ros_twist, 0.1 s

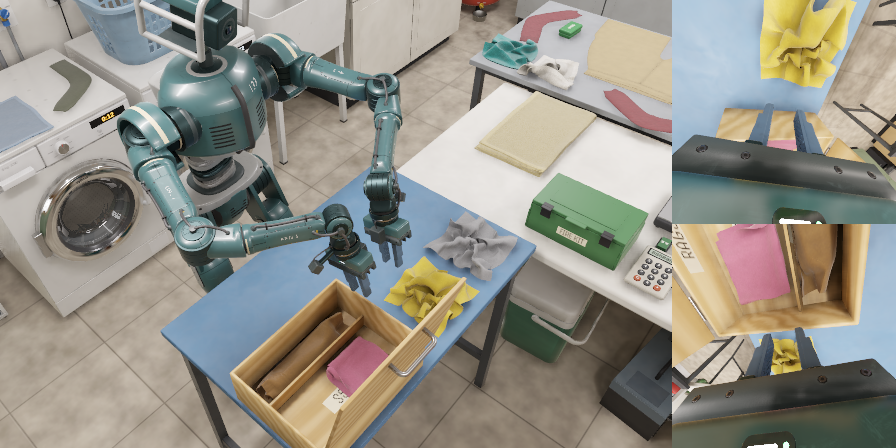R 585 -76 974, 26 6 -96, -97 2 -26, 31. L 586 46 973, 26 -6 -96, 96 -1 26, 30. Base. Camera 1148 -734 2084, -48 50 -72, 75 67 -4

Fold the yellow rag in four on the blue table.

right_twist: {linear: {x: 0.000, y: 0.000, z: 0.000}, angular: {x: 0.00, y: 0.00, z: 0.00}}
right_gripper: {position: 0.031}
left_twist: {linear: {x: 0.000, y: 0.000, z: 0.000}, angular: {x: 0.00, y: 0.00, z: 0.00}}
left_gripper: {position: 0.030}
cmd_vel: {linear: {x: 0.004, y: 0.164}, angular: {z: -0.01}}
